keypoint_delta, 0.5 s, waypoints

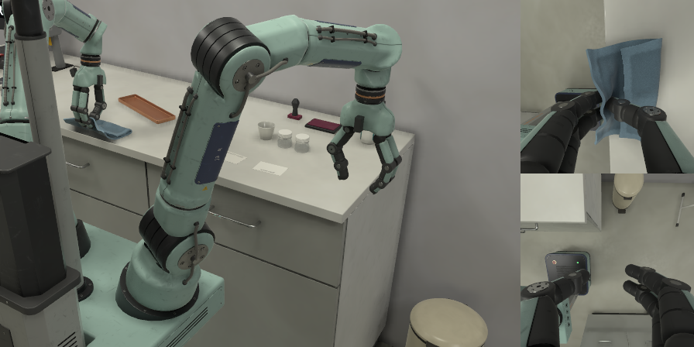R 230 584 1107, 0 100 0, 83 0 -55, 58, tips 0 -41 177, 15 39 178, -15 39 178. L -526 716 1702, -9 98 -16, 48 18 86, 0, tips 0 9 176, 15 -8 179, -15 -8 178. Camera 766, 1 46 89, 100 -2 0

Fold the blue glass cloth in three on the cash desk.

R501500501495500502503500497t500500500i500500500m500500500 L534506560461478431463465435t500479489i500519491m500517492
